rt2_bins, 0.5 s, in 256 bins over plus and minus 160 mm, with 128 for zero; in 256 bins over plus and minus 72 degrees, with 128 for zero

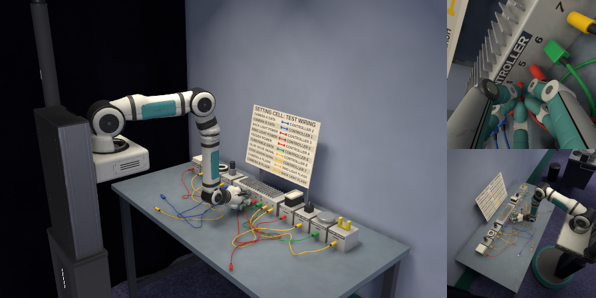R 676 -53 864, 90 16 -40, -43 37 -82, 9, tips 0 -14 146, 13 -5 147, 8 9 146, -8 9 146, -13 -5 147. Base. Camera -487 -1369 1748, 58 74 -34, 79 -62 0

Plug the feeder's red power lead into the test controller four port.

0 130 128 128 128 128 128 220 128 124 128 132 127 128 134 137 130 123 136 131 124 127 128 128 128 128
